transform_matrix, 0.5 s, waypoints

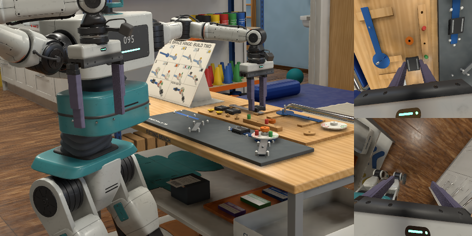R 303 -319 239, 0 0 -100, 0 -100 0, 128. L 275 591 66, 0 0 -100, -41 -91 0, 43. Base. Camera 1107 -1222 522, -53 81 -24, 84 54 -4
right matrix: 1.000 -0.002 0.001 0.303 -0.002 -1.000 0.000 -0.319 0.001 0.000 -1.000 0.239; gripper: 0.128
left matrix: 0.914 -0.405 0.001 0.275 -0.405 -0.914 0.003 0.591 0.000 -0.003 -1.000 0.066; gripper: 0.043
base: 0.000 0.000 0.000

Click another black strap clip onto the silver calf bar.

right matrix: 1.000 -0.002 0.001 0.303 -0.002 -1.000 0.000 -0.320 0.001 0.000 -1.000 0.239
left matrix: 0.821 -0.571 0.004 0.315 -0.571 -0.821 0.005 0.510 0.001 -0.006 -1.000 0.086; gripper: 0.033
